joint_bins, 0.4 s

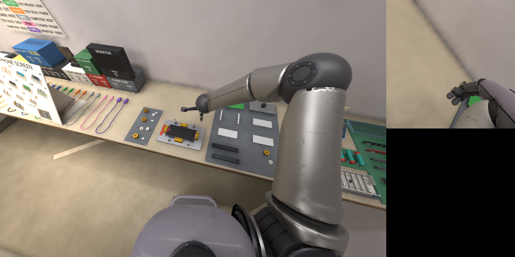R joints 125 10 33 102 73 40 -72, 543 -28 72, -2 1 -100, 99 -15 -2, 62, tips 13 2 105, 20 77 105, 5 77 105, -8 33 55. Torso joints 763. Base. Head 2 58. Camera 120 2 598, 53 2 -85, 4 -100 0

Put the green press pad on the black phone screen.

118 153 108 91 148 99 68 198 128 128 128 128 128 128 128 128 128 128 128 128 128 128 128 128 128 128
